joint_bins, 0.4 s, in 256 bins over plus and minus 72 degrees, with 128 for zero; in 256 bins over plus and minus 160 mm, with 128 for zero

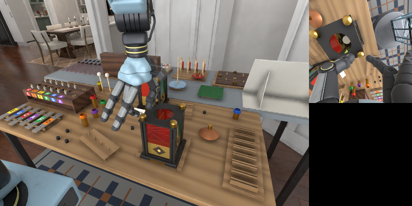R joints 101 32 91 133 -41 55 -135, 444 -187 237, 0 0 -100, -87 49 0, 32, tips 0 -29 175, 30 124 157, 0 27 178, -30 124 157. Torso joints 482. Base. Camera 11 -362 541, 81 25 -53, 27 -96 -4

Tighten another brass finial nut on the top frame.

123 129 122 130 124 124 131 54 128 128 128 128 128 128 128 128 128 128 128 128 128 128 128 128
